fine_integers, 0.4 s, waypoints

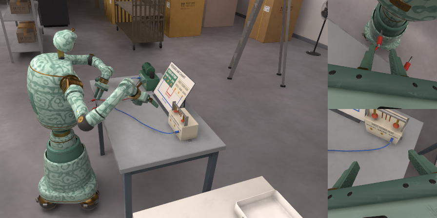R 412 -577 294, 68 9 -73, 39 -88 25, 110. L 294 12 76, -51 -13 -85, -26 97 1, 32. Base. Camera -231 -1730 1072, 47 72 -52, 85 -52 5
41164,-57677,29419,27523,7218,11122,11000,29429,1175,7581,3441,-25650,862,3222,0,0,0

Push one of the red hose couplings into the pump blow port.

41204,-57635,29366,27563,7189,11143,11000,28879,1040,6581,2303,-25910,628,3222,9,45,2
